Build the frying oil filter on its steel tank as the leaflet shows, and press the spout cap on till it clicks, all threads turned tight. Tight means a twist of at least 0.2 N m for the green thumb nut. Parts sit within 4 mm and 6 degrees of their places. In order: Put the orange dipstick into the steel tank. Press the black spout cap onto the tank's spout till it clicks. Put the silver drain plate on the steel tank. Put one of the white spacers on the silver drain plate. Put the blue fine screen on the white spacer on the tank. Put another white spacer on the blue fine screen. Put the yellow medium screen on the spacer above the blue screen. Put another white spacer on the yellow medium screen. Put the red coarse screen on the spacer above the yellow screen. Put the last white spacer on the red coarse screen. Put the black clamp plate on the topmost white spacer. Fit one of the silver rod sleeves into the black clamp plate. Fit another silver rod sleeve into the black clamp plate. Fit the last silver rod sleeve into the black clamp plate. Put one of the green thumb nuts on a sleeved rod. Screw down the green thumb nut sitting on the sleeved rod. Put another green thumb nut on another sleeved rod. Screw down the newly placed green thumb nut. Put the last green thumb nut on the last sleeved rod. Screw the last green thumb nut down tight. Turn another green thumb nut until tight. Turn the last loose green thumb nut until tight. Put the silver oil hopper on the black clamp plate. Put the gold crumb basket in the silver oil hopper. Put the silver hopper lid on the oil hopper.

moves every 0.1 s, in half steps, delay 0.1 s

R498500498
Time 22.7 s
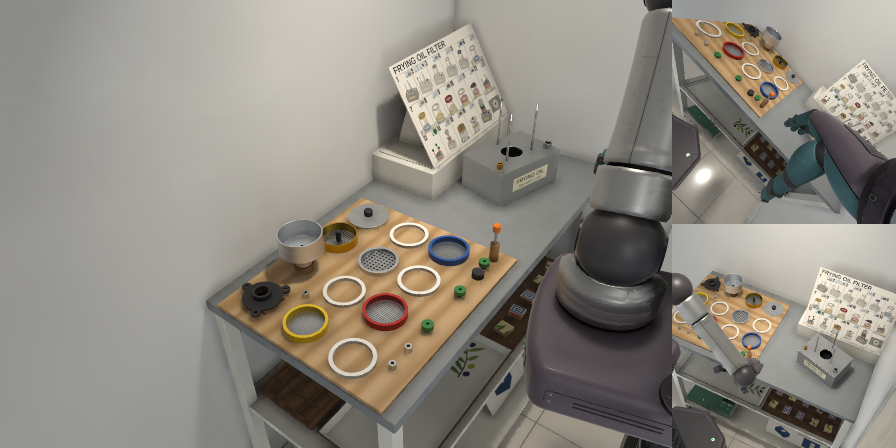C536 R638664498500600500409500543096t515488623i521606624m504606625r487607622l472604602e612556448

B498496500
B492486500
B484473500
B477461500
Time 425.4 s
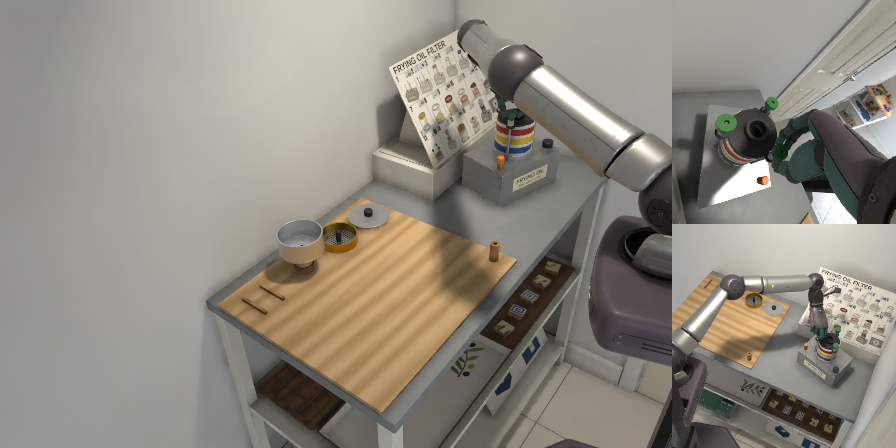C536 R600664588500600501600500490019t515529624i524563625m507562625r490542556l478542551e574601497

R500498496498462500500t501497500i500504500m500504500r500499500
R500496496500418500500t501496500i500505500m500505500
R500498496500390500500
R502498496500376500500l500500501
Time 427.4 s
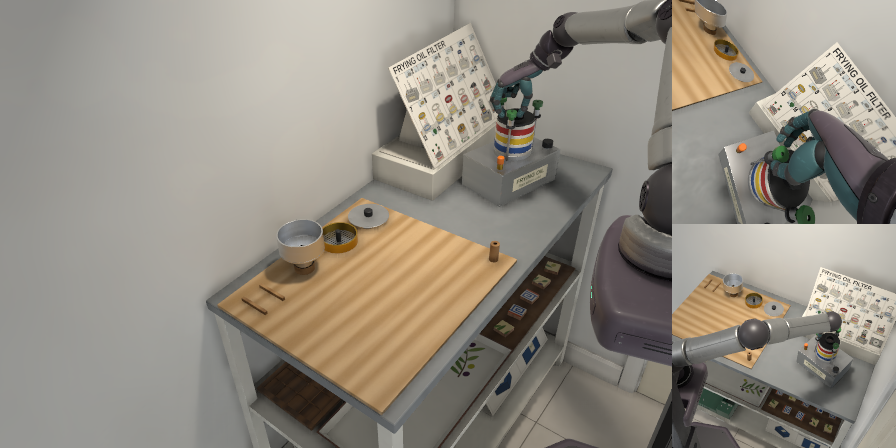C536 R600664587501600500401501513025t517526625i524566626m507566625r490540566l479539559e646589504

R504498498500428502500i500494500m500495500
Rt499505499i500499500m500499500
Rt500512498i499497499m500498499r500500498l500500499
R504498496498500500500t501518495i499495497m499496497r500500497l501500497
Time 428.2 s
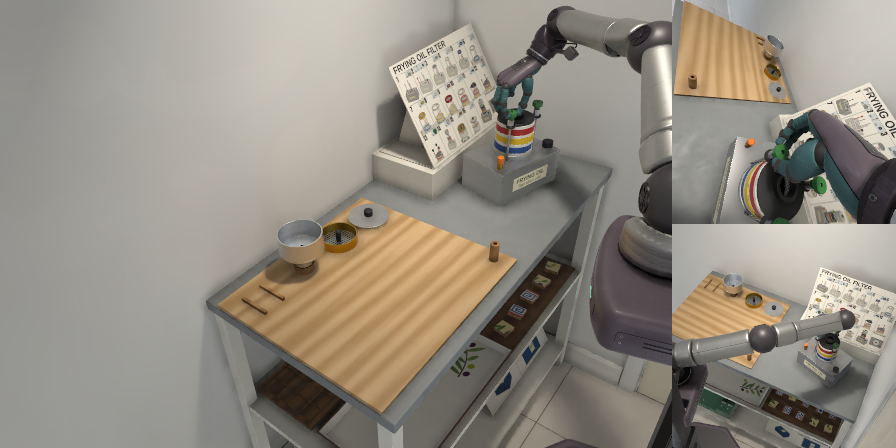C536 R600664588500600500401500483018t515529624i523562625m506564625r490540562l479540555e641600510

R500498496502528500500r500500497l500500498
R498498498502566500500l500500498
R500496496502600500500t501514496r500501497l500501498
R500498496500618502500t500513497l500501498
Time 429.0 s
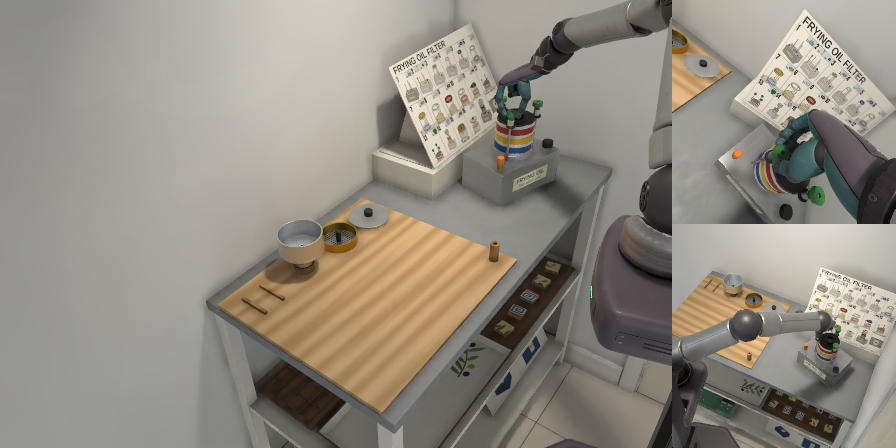C536 R600664588500600499437501578018t515530624i523561625m506564625r490541557l478542551e639571493

R502500496502606500500t503517495r499501499
R502500498502600498500r500502499
R502498498500596498500
R502498496500596498500
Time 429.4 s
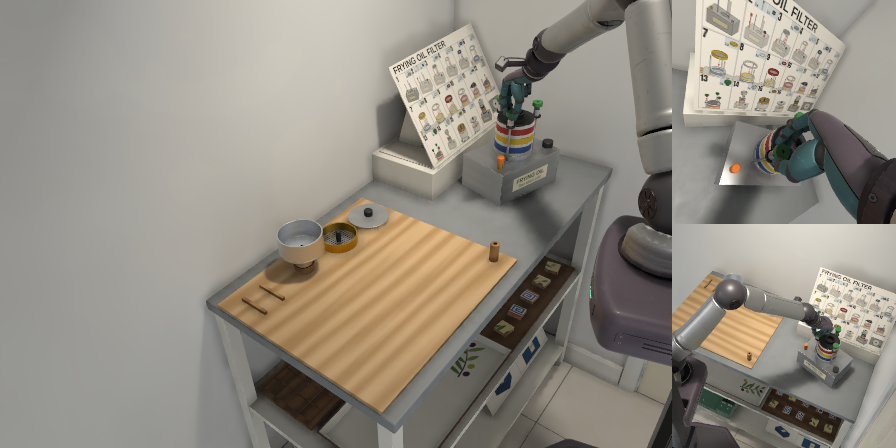C536 R600664588499600499486501599018t516530624i523562625m507564625r490543556l478542551e619564488

R502498496500602498500
R502498496500610496500
R502496496500620496500
R502496496500626496500
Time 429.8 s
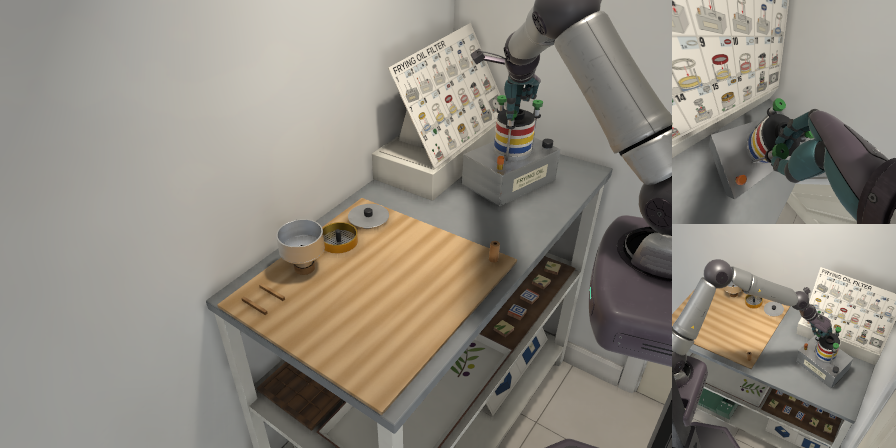C536 R600664588498600499554502584018t517530624i524563625m507564625r490543556l478542551e580574483

R500496496500630496500
R500496496500630496500t499516495i499492497m499491497
R500498496500626496500
R502498496500620498500t499514496i499493498m499492497
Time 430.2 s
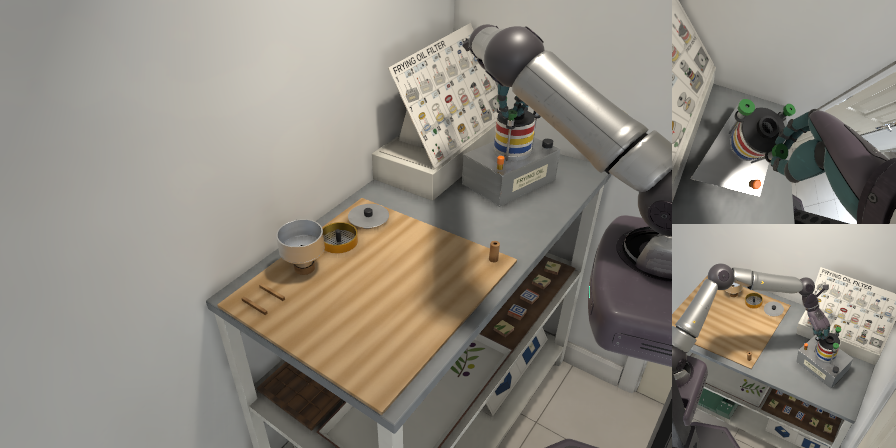C536 R600664588499600500595501532018t517530624i524562625m507564625r490543556l478542551e570589488

R502498494498592498500t500507498i499497499m500496498
R502498494498554500500t501500500i500501500m501500500
Rt501498500i500503500m501503500
Rt501496500i500505500m500505500
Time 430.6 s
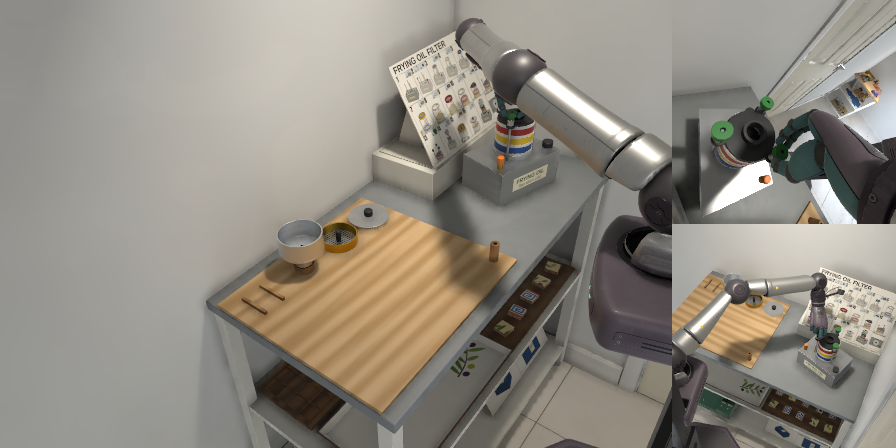C536 R601664588500600500598500482022t517527625i524564625m507565625r490543556l478542551e577605501

Rt500496500i500506501m500505500r500499502l500499501
Rt498497499i500505500m499503500r500498506l501498505
Rt498498500i500502500r500499504l500499503
R502498498500500500500r500497504l501498504
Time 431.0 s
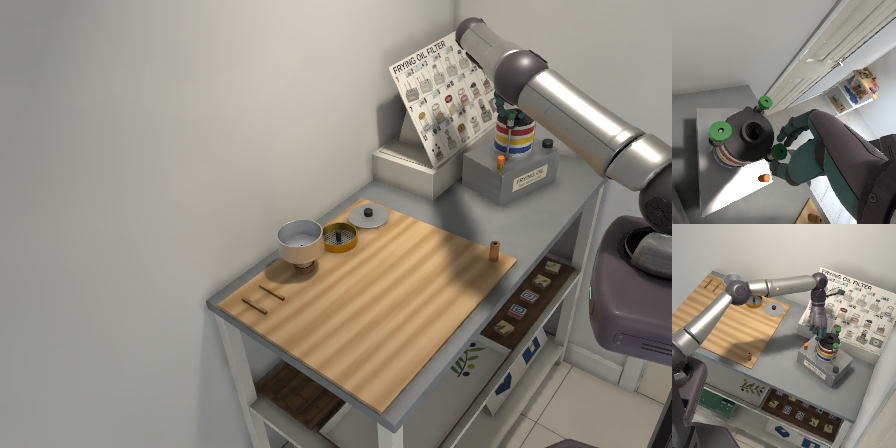C536 R600664587500600500598500482030t516524624i524570625m506570625r490542560l479540554e578605501

Rt499500500r500498504l501498503
hold
R502498496500488500500l500500502
R500498498500454500500r500500502
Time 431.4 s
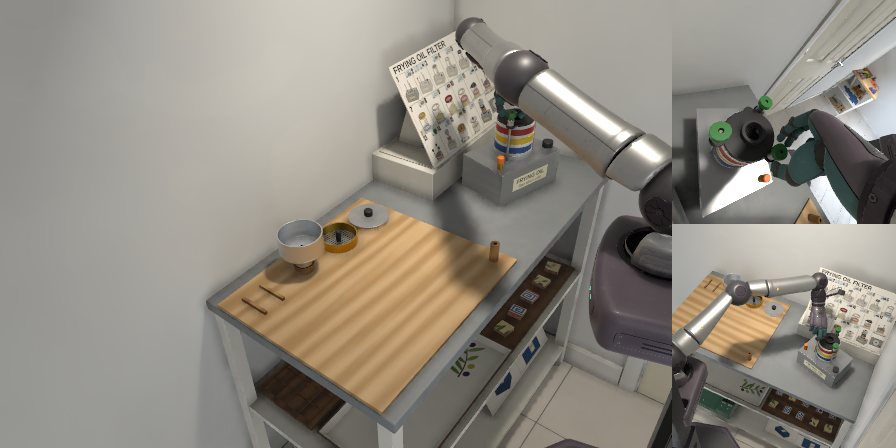C536 R600664588500600500599500483030t515524624i524570625m506570625r490540564l479538558e578605501

R500496498500418500500
R500496496500390500500r500501501l500501501
R502496494502376500500
R502498494502370500500
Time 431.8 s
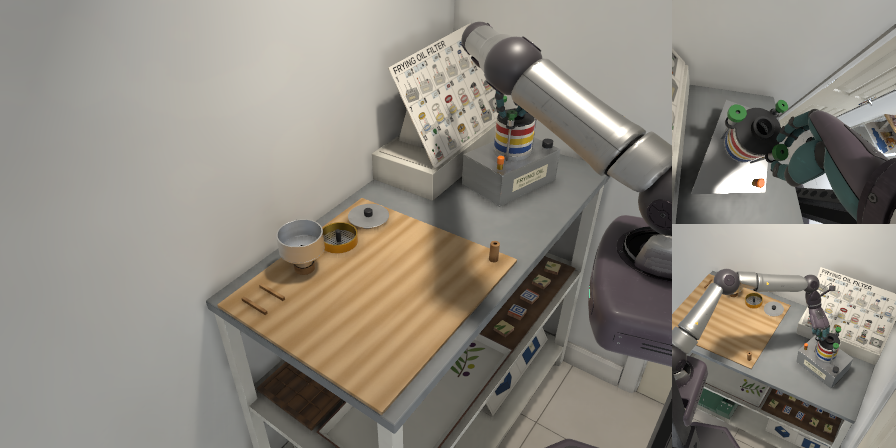C536 R600664588499600499596501529030t515524624i524570625m506570625r490540565l479539559e571595492

R502498494502368500500
R500500496502370500500
R500500496502376500500
R498498498504384500500
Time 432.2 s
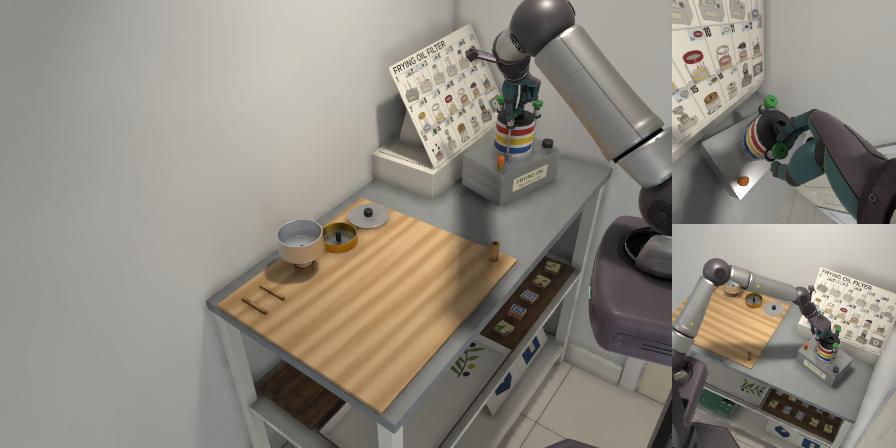C536 R601664587500600498548502587030t515524624i524570625m506570625r490540566l479539559e578576484

R498494498504394502500
R498490500504400502500
R500490500502402502500
R500488500502400502500
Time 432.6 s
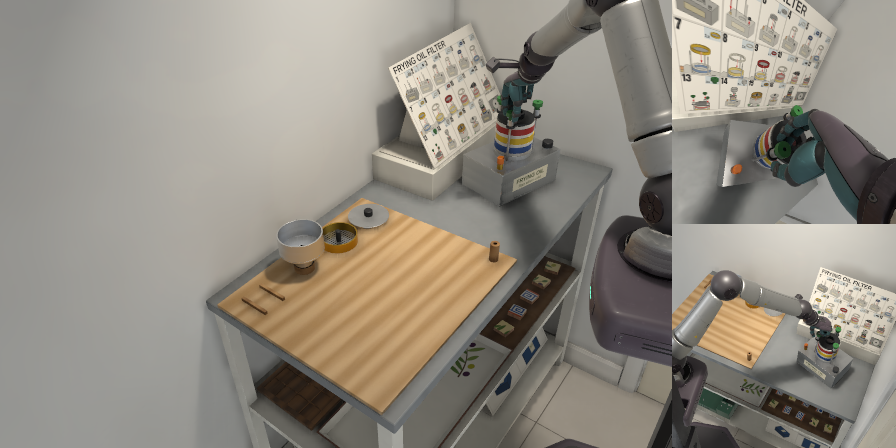C536 R600665587501600498488502599030t515524624i524570625m506570625r490540566l479539559e608564487

R500490500502394504500
R500490500502384506500
R502490500502376506500
R504492500502370504500
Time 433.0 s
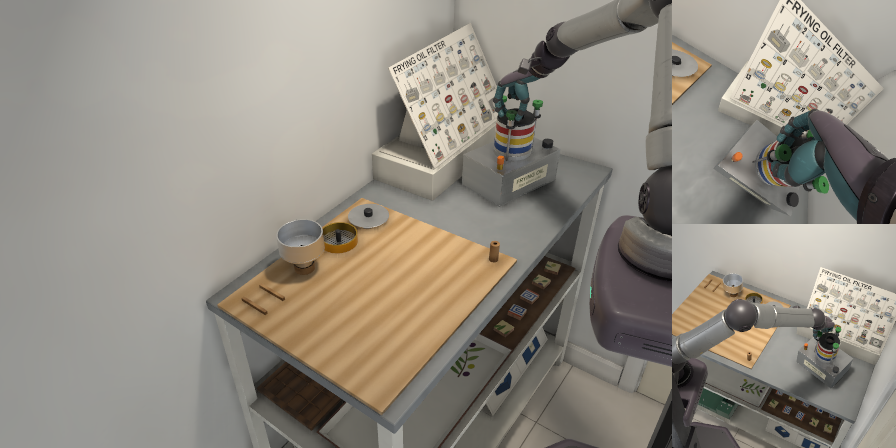C536 R599664587502600499431502572030t515524624i524570625m506570625r490540566l479539559e637570493

R504494500500370504500t500504500i500496500m500496500
R504496498500374504500
R504498498498384502500t500504500i500496500m500496500
R504500496498418502500t500499500i500496500m500496500
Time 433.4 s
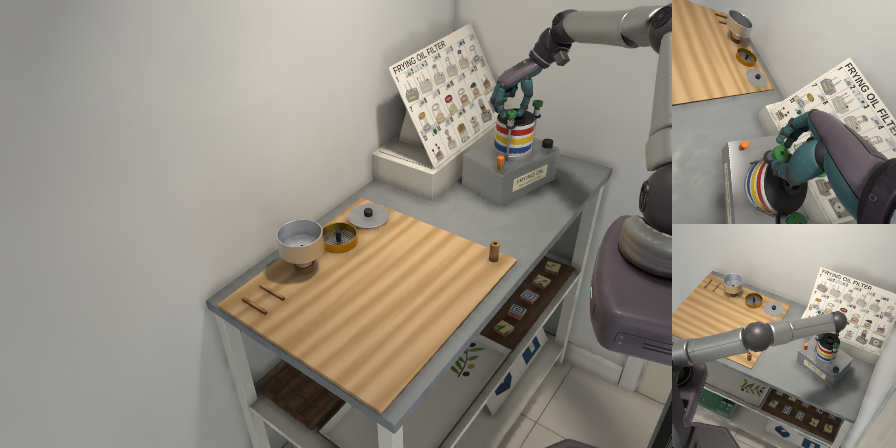C536 R600664588501600501400501505025t515526624i524566625m506566625r490540566l479539559e646589504

R502500496498460500500i500496500m500496500
R502498496500514500500t499503499i499500500m501500500
R502498496500562500500t500511498i499498499m500498499r500500499l500500499
R502496496500596500500t501520495i499494498m500494497r500500497l500500497
